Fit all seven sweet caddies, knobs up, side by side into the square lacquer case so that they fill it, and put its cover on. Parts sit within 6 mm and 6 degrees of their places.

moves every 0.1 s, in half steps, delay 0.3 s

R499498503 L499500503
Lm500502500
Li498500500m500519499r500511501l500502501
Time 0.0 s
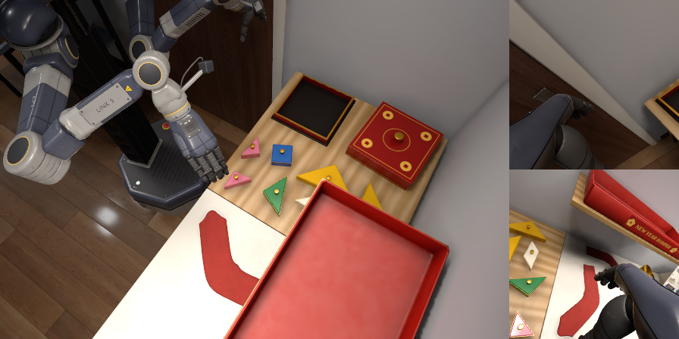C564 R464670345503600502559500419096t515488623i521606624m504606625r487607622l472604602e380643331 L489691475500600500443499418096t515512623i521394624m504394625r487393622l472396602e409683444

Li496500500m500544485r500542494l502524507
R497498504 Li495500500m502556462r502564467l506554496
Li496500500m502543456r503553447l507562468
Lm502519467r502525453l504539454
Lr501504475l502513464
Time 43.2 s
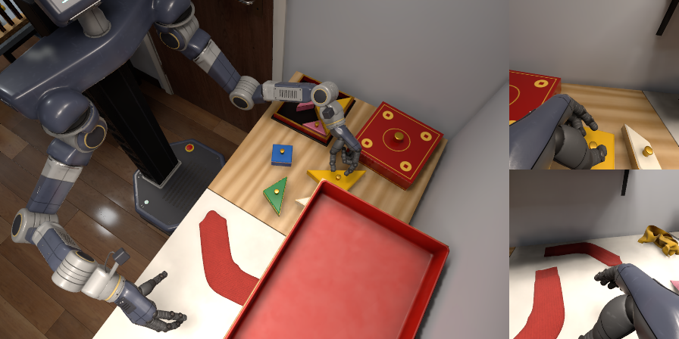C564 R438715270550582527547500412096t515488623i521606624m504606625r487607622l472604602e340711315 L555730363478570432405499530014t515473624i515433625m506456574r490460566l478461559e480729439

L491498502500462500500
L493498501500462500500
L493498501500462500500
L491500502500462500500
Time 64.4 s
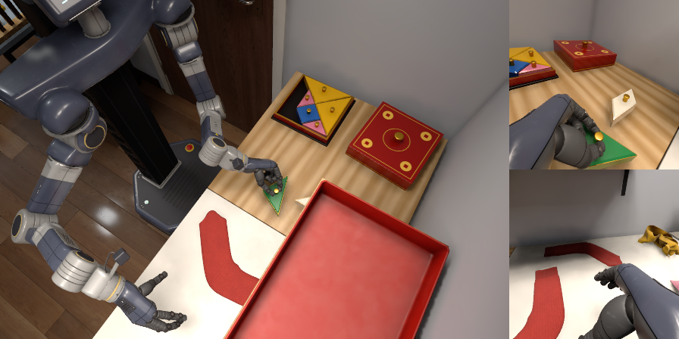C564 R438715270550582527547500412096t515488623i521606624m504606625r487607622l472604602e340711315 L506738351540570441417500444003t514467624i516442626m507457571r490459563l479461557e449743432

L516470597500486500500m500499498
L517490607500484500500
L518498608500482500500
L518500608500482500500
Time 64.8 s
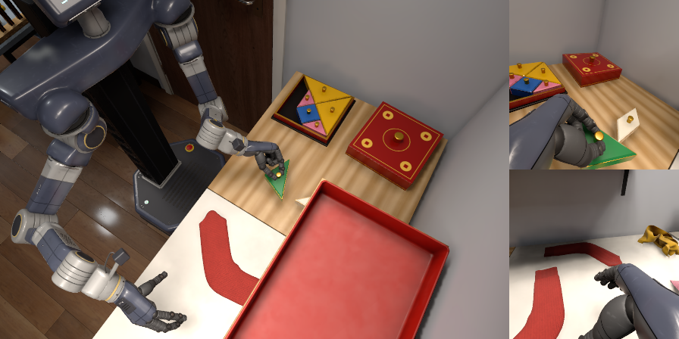C564 R438715269550582527547500412096t515488623i521606624m504606625r487607622l472604602e340711315 L507724361543570443420500439002t515467625i516442626m507457568r490459560l479460555e451742429

L520500607500482500500
L520500607500482500500
L518500608500482500500
L518498608500482500500
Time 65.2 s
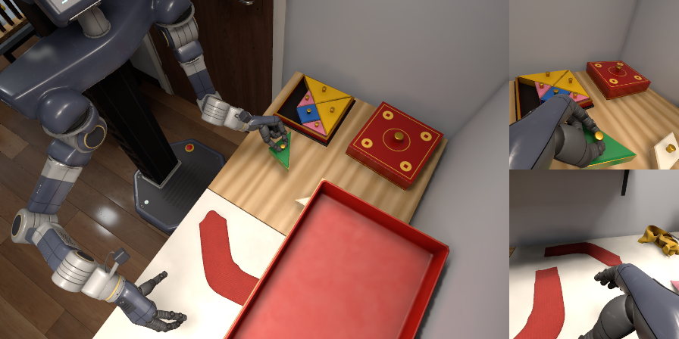C564 R438715270550582527547500412096t515488623i521606624m504606625r487607622l472604602e340711315 L511722384550570449428500430003t515466624i516442626m507455567r490458560l479460554e448746439

L520500607500482500500
L518506605500484500500
L517512598501486499500
L512518578501488499500
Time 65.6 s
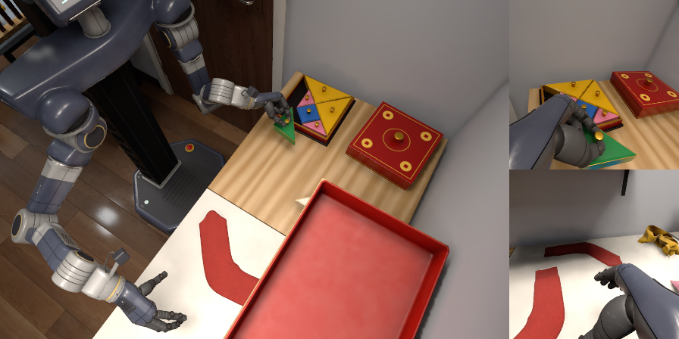C564 R438715270550582527547500412096t515488623i521606624m504606625r487607622l472604602e340711315 L515722408556570456438499421003t515466624i516442626m507455567r490458560l479460554e443749449

L508520556500492500500
L504514528
hold
hold
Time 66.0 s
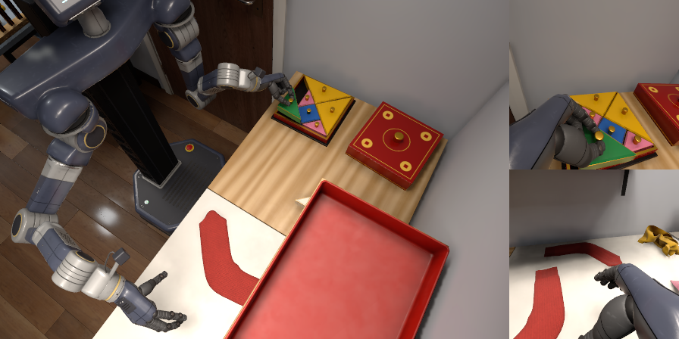C564 R438715270550582527547500412096t515488623i521606624m504606625r487607622l472604602e340711315 L519725428560570462447500415003t515466624i516442626m507455567r490458560l479460554e435750457

L499498501500498500500
hold
hold
L498510504499496501500
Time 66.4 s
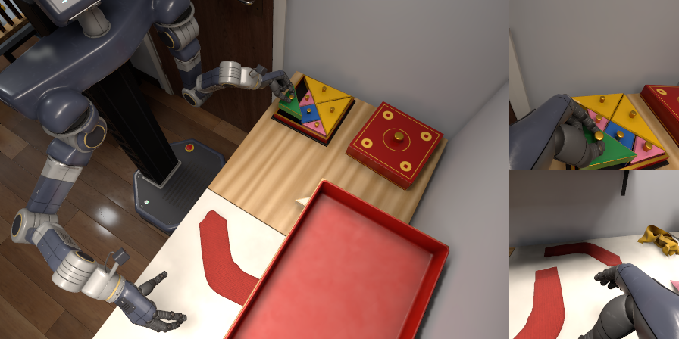C564 R438715270550582527547500412096t515488623i521606624m504606625r487607622l472604602e340711315 L520727432561570463448500415003t515466624i516442626m507455567r490458560l479460554e433750459

L496520504497492506500
L497522503
L499520501499498501500
L500520503
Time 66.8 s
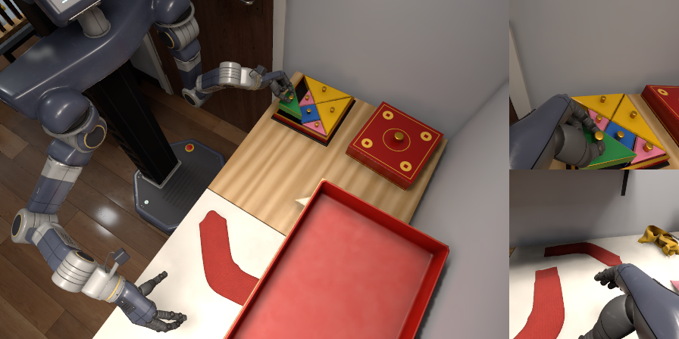C564 R438715270550582527547500412096t515488623i521606624m504606625r487607622l472604602e340711315 L519728432561570464450499414003t515466624i516442626m507455567r490458560l479460554e433750459

L500520503
L497522503
L496522501
L496520501
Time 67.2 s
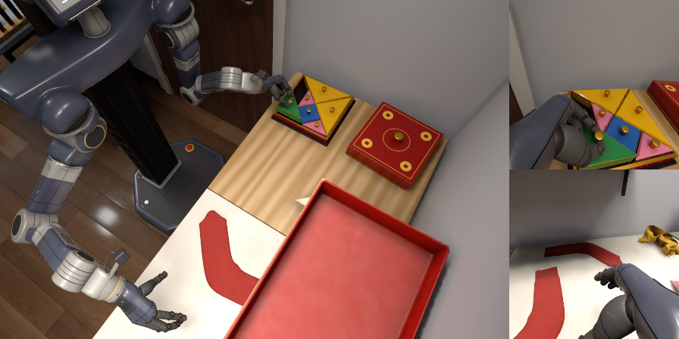C564 R438715270550582527547500412096t515488623i521606624m504606625r487607622l472604602e340711315 L519733432561571465452497412003t515466624i516442626m507455567r490458560l479460554e430750461

L497518503
L497512503
hold
hold
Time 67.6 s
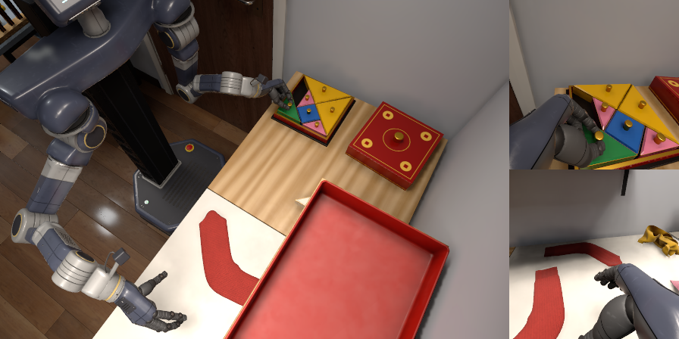C564 R438715270550582527547500412096t515488623i521606624m504606625r487607622l472604602e340711315 L519737432561571465452497412003t515466624i516442626m507455567r490458560l479460554e426750464

Lt501497499i501504499
L500498503t500501500i500501500
Lt500502500i500498500
Lt500503500i500497500
L499496501t500503500i499496500
L499492501t500506500i499492500m500500502r500500502l500500501
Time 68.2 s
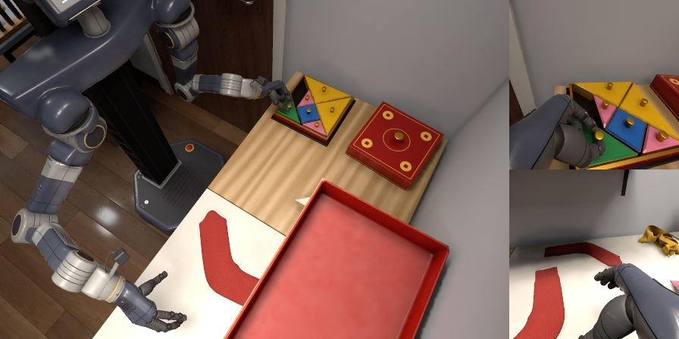C564 R438715270550582527547500412096t515488623i521606624m504606625r487607622l472604602e340711315 L519739432561571465452497412003t515467624i516442626m507455567r490458560l479460554e425750465

L499476501t500504500i499494499
L502458496500502500500m500499503l500500503
L508450471500512500500m500500502r499500502
L516454444499524499500m499500502
